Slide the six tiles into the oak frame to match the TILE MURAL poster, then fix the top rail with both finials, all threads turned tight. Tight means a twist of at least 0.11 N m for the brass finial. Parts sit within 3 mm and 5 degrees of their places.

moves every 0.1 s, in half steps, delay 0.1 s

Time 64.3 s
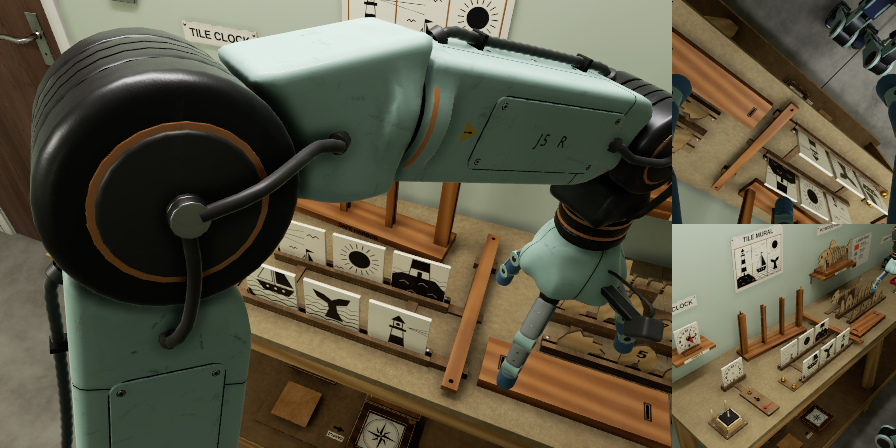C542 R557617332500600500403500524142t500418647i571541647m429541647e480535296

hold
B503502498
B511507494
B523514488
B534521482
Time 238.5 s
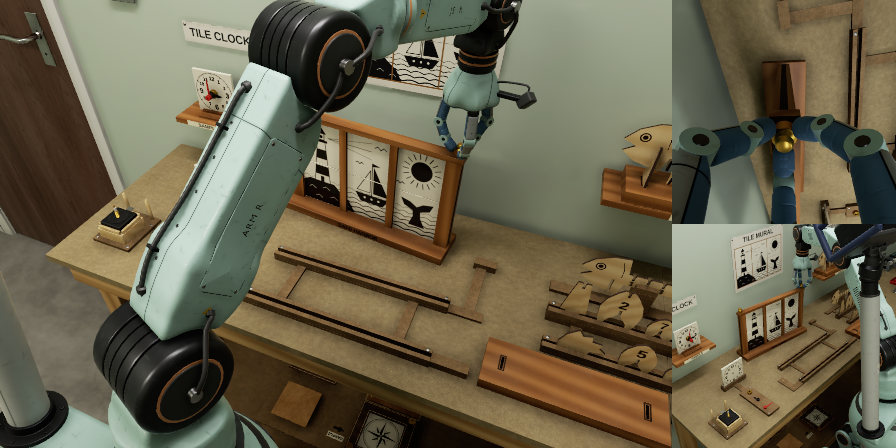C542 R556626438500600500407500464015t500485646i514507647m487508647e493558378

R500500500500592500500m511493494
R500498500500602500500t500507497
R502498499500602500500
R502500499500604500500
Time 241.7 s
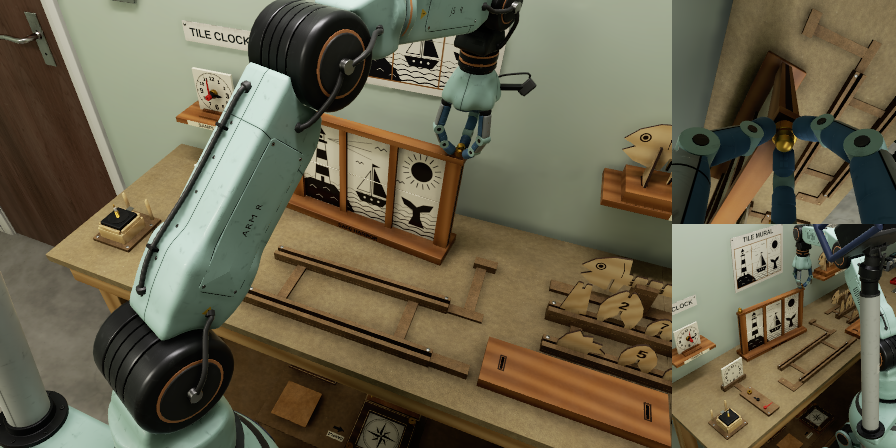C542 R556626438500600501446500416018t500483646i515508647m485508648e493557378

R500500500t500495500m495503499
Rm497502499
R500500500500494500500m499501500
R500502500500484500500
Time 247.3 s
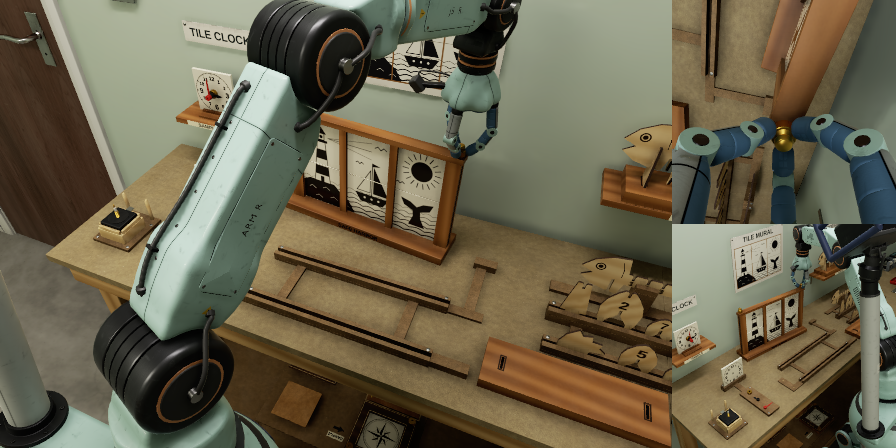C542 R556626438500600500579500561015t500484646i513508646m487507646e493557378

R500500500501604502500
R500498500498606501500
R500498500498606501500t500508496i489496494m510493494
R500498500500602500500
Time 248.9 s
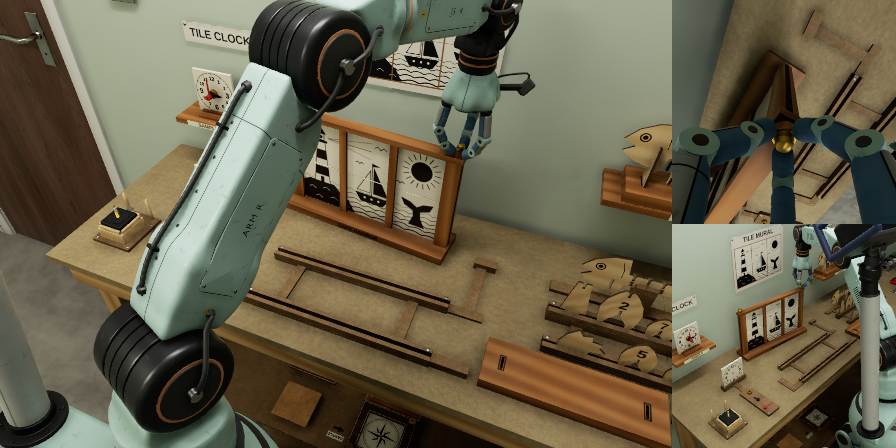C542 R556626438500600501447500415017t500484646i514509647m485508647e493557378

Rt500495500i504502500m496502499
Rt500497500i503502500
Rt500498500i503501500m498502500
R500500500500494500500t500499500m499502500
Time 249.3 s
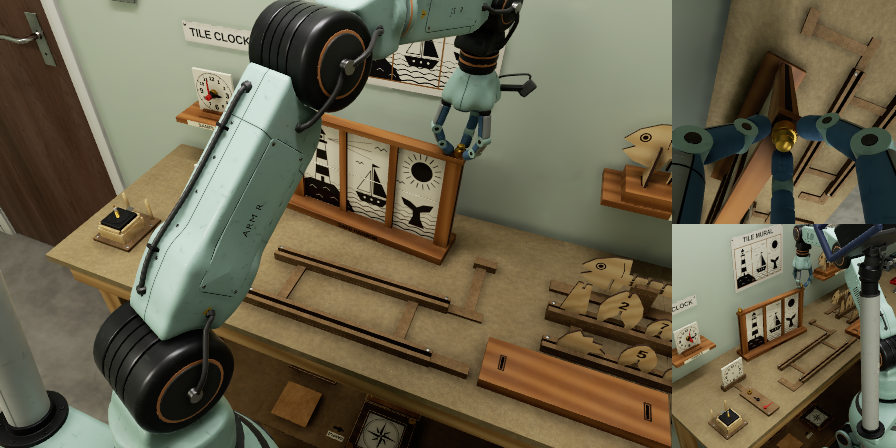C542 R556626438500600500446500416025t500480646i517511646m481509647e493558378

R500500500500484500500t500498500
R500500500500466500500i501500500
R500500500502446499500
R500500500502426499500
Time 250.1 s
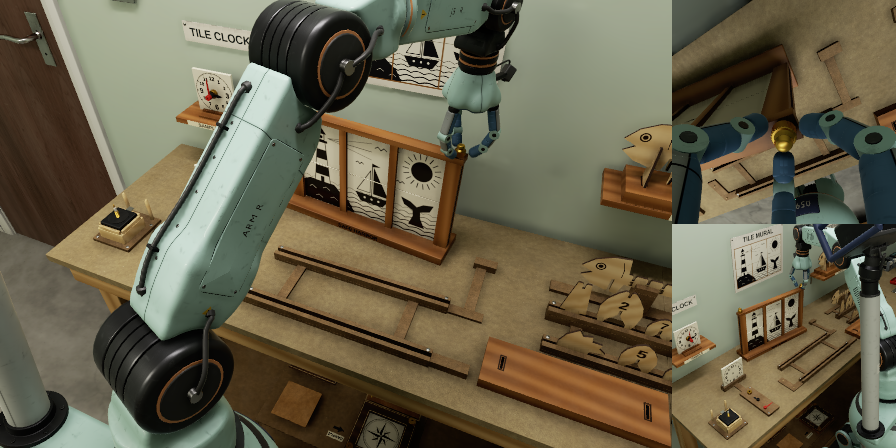C542 R556626438500600500531500405029t500478646i519511646m481511647e493558378

R500500500502398499500
R500500500500396500500
R500500500500396500500
R500500500500396500500
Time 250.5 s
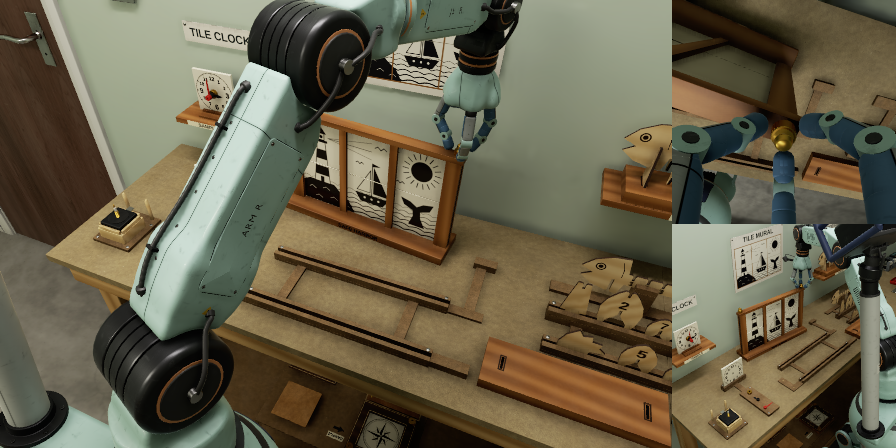C542 R556626438500600500589500454029t500477647i519511646m481511647e493558378

R500500500502396499500
R500500500502394499500
R500500500500396500500
R500500500500396500500
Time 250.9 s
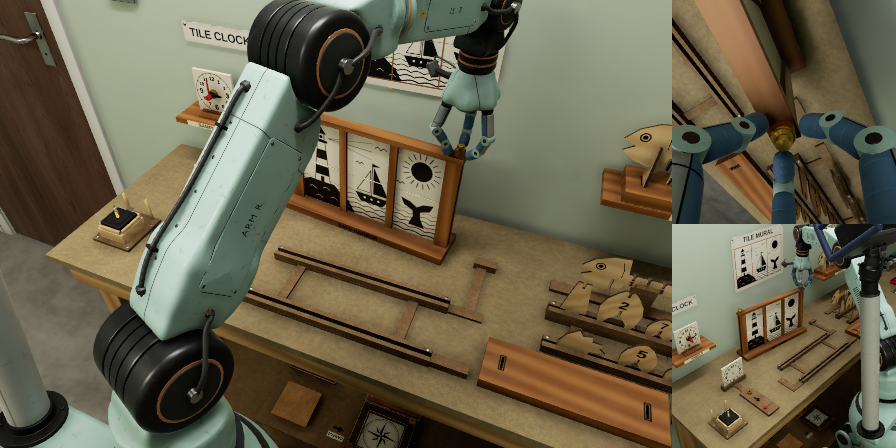C542 R556626438500600501595500530029t500478647i519511646m481511647e493557378

R500502500500396500500
R500500500500396500500
R500500500500396500500
R500500500502394499500
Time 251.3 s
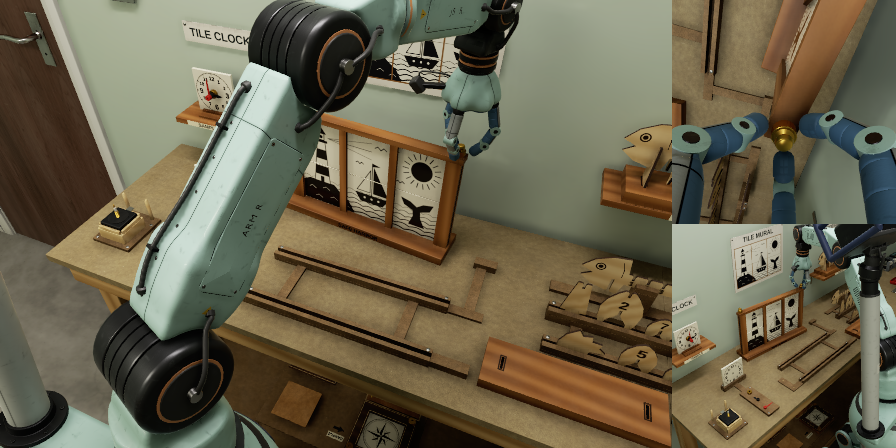C542 R556626438500600500546500589029t500478647i519511646m481511647e493558378

R500500500502396499500
R500500500500396500500
R500500500499396498500
R500500500502396499500
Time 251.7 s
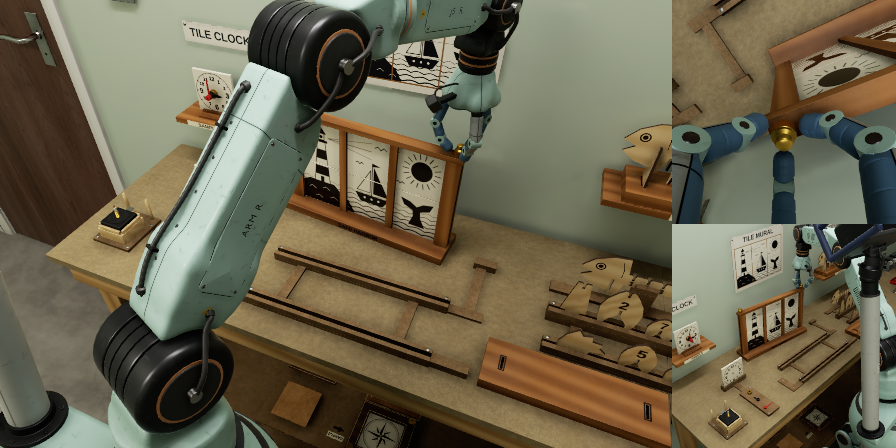C542 R556626438500600500470500595029t500478647i519511646m481511647e493557378

R500500500500396500500
R500500500500396500500
R501500502500396500500
R500500500502396499500t500506500i496498500m505498500
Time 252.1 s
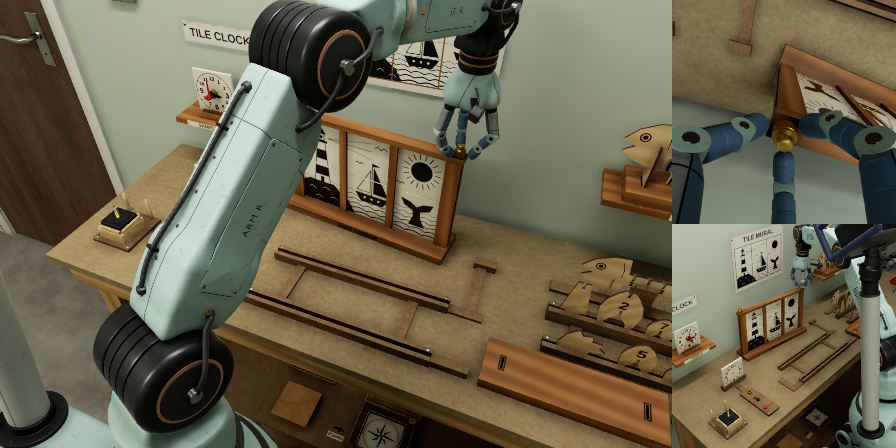C542 R556626438499600500412499547029t500478647i519511646m481511647e493558378

R500500500502394499500
R500498500502402499500t500506500i496498500m505497500
R500500500500416500500t500506500i496497500m505497500
R500500500500434500500t500506500i496497500m504497500
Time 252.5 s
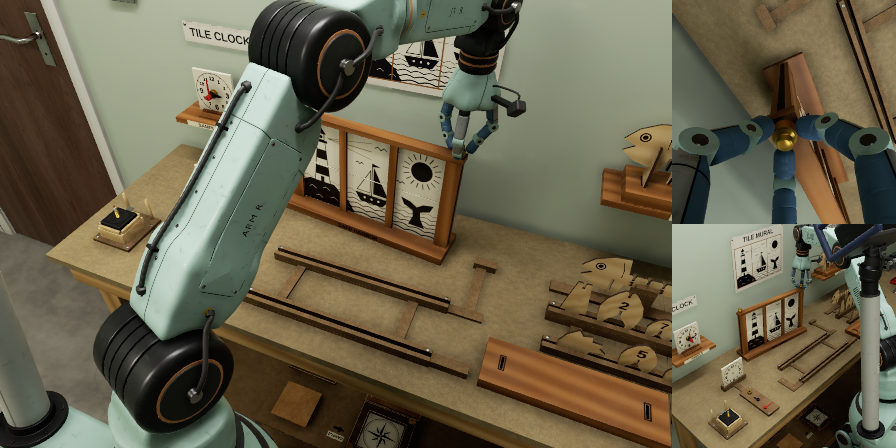C542 R556626438500600501403500474019t500484647i515509647m485509647e493558378

R500500500500456500500t500502499i499499499m502499499
Rt500505497i495497497m507497496
R499502498500506500500t500508495i491495494m511495493
R500500500500530500500t500510495i489494494m513494493
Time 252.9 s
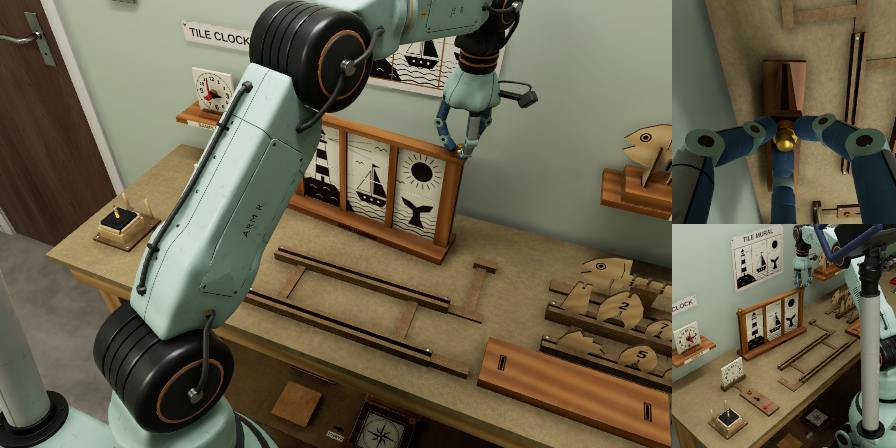C542 R556626438499600500413500450016t500485647i514508646m486508647e493558378

R500500500500554500500m511495494
R500500500500574500500t500507496i492496496m509495495
R500498500500590500500t500506497i493497497m507496496
R500498500500600500500m508495496
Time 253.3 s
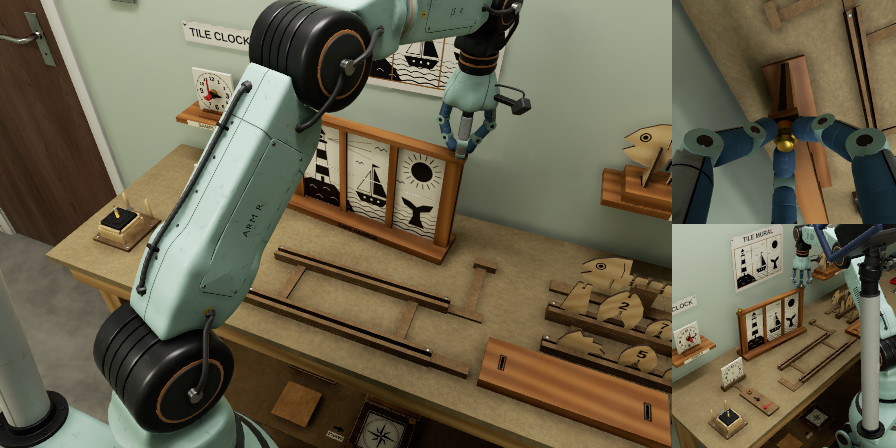C542 R556626438500600501400500493015t500486646i514508646m487508646e493557378

R500500500498602501500t500507497i491496496m509495496
R500500500498602501500t500508496i490495495m510494495
R500500500500602500500t500509496i489495495
R498498501500602500500
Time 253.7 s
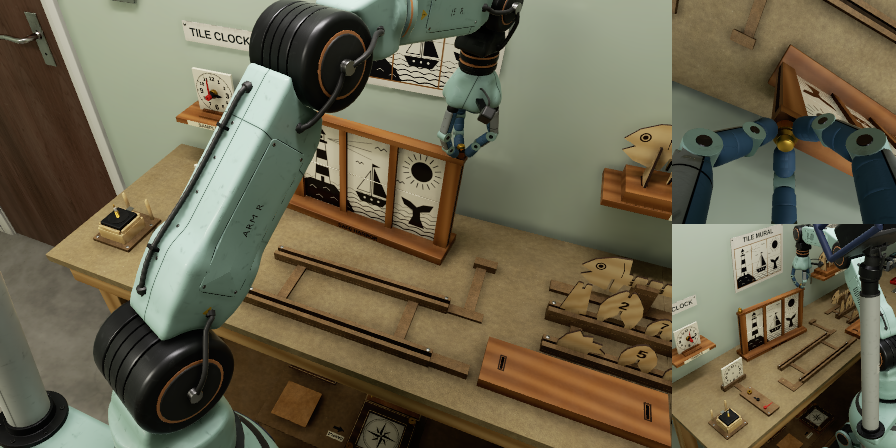C542 R556626438500600500423500564015t500486646i515508646m487508646e493557378

R498498501498600501500
R500500500498600501500i489496495
R500500500500602500500
R500498500500602500500
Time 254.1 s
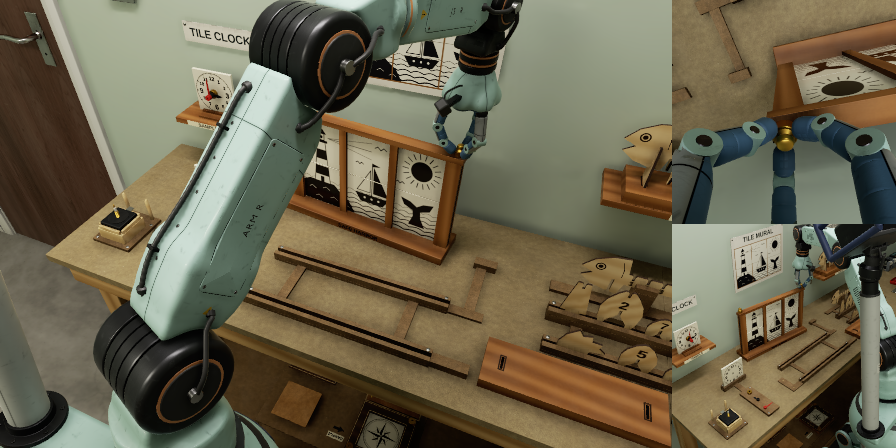C542 R556626438500600500489500599015t500485647i514508646m487508646e493557378

R501500502500602500500
R501500502500600500500
R501500502500600500500
R501500502500602500500
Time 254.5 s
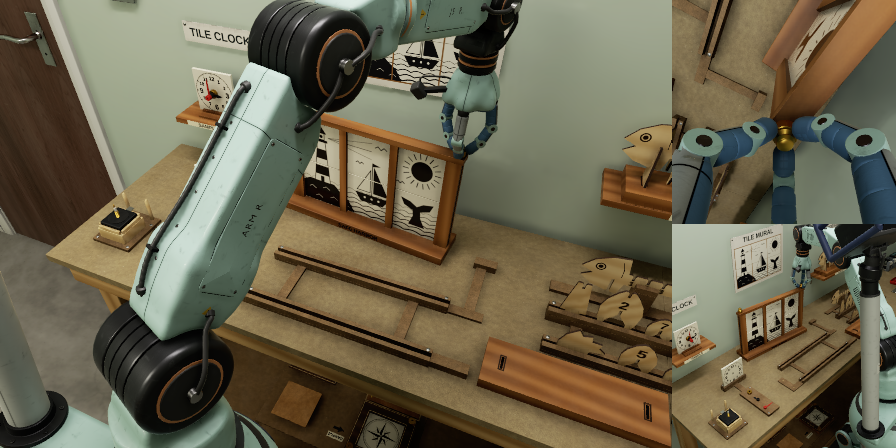C542 R556626438500600500560500580015t500485647i514508646m487507646e493557378

R501500502500604500500
R500500500500596500500
R500500500500582500500
R501500502500564500500
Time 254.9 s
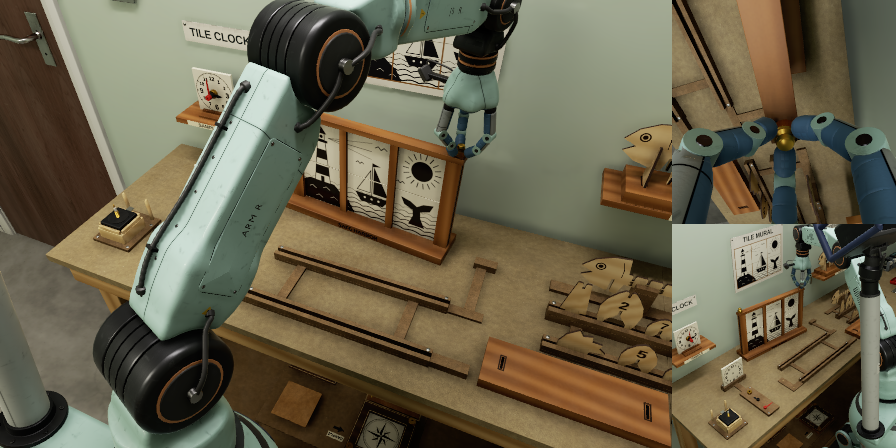C542 R556626438500600500598500519015t500485647i515506646m487509646e493557378

R503500500500544500500i488499495m509492495
R503504500500524500500t500506497i494501498m505494497
R501506502500510500500t500504498i498502500m503495498
Rt500505497i497501499
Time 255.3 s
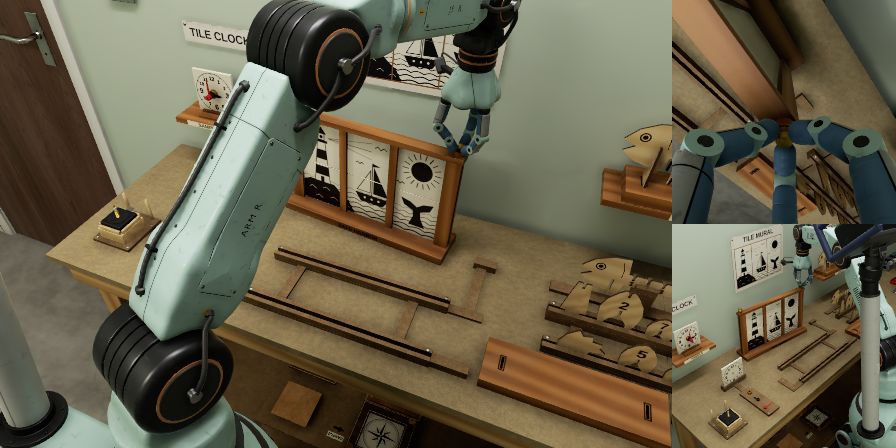C542 R556625438501600500600499490009t500487646i510506644m490507645e493557378

Rt500506497i496500499m503495498
Rt500508497i495499498m504494497
R501500502500500500500i494498498m505494497
hold
hold
R500502500
R500500500
Rt500508496i495496497m506494496
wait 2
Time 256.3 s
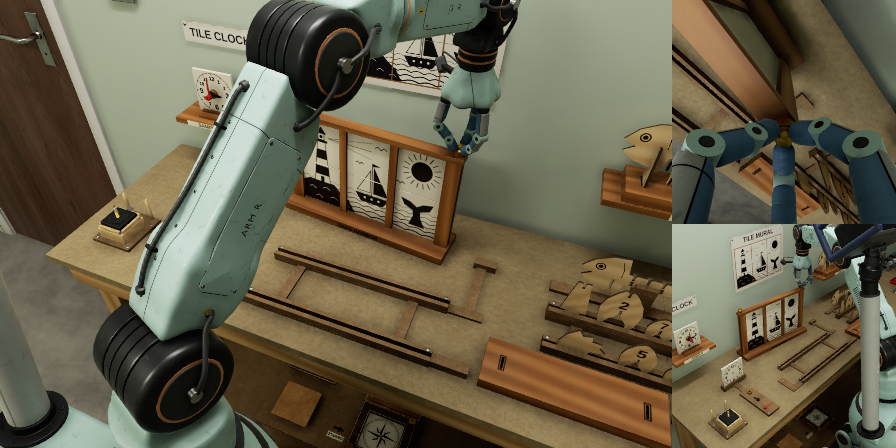C542 R556625438501600500599499490011t500487646i511507645m488506645e493557378

Rt500506497i496497498m504496497
Rt500502499i499499499m501499499
Rt500499500i501501500m499501500
Rt500497500i503502500m497502500
Rt500494500i505503500m496503500
Rt500492500i507503501m494504501
Rt500495500i504502501
Ri503501501m497502501
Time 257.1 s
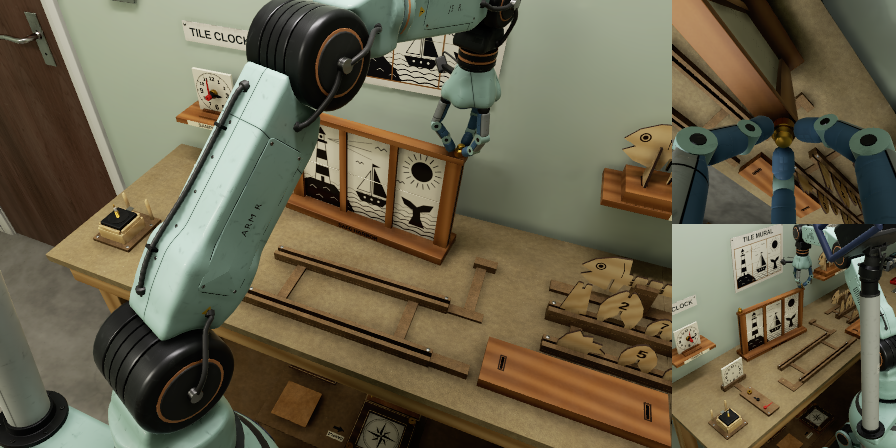C542 R556625438501600500599499490023t500480647i517510645m483509646e493557378

hold
R500504500
R502508499
R502506499500498503500
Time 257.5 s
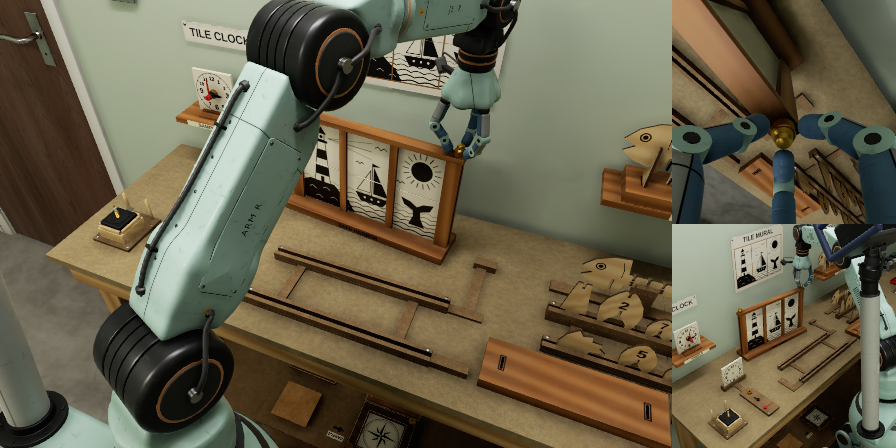C542 R556626438501600500599499490026t500479646i518511646m482510646e493557378

hold
R500498500500502500500
R500496500
R500496500500504500500
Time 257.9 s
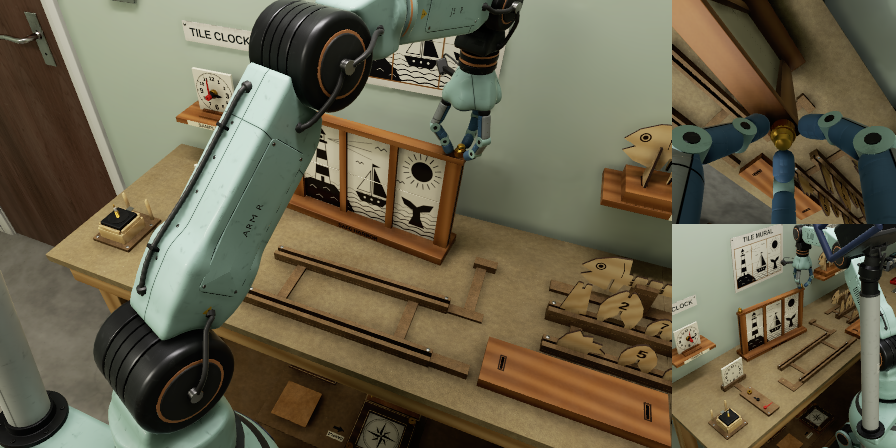C542 R556626438500600500599500490026t500479646i518511646m482510646e493557378

R500500500500504500500
R500500500500506500500
R500500500500506500500
R500500500
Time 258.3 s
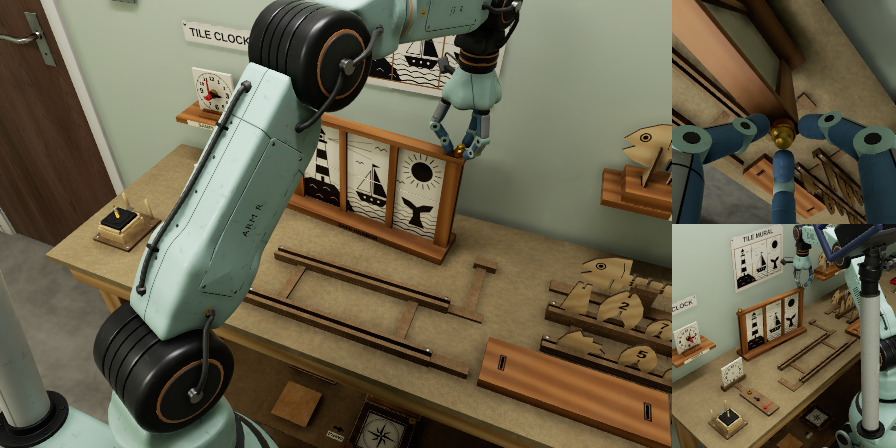C542 R556626438500600500599500486026t500479646i518511646m482510646e493557378

R500502500500502500500
R500504500
R500506500
R500506500
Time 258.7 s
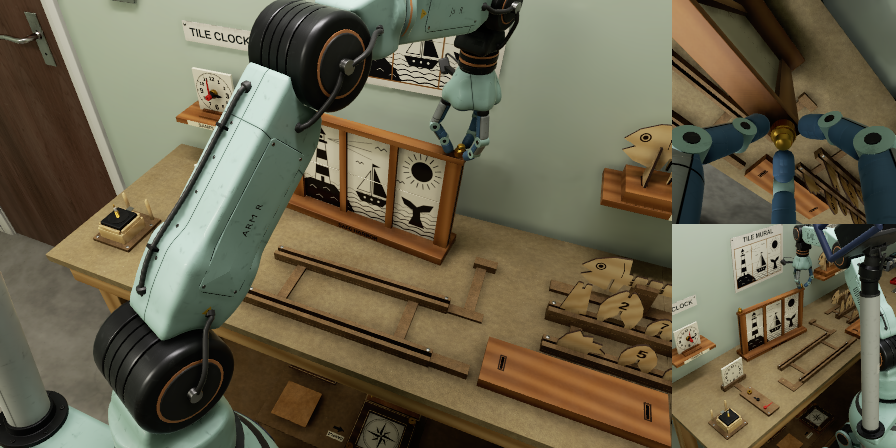C542 R556626438500600500599500485026t500479646i518511646m482510646e493557378

R500506500
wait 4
R500500500
R500498500
Rt500499501
R500498500
hold
